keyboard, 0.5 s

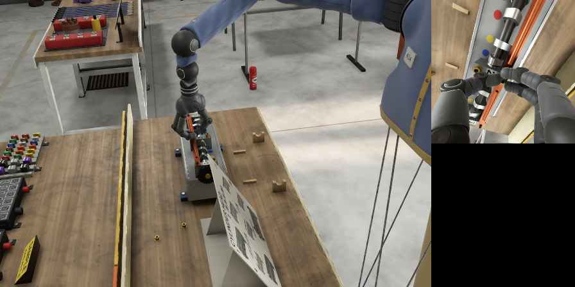R -131 904 1526, 0 100 0, -89 0 -46, 1, tips 0 -14 159, 15 5 157, -15 13 161. Base. Camera 1081, -3 52 85, 100 5 0

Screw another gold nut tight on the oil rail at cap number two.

> a6 r1 e47 x1
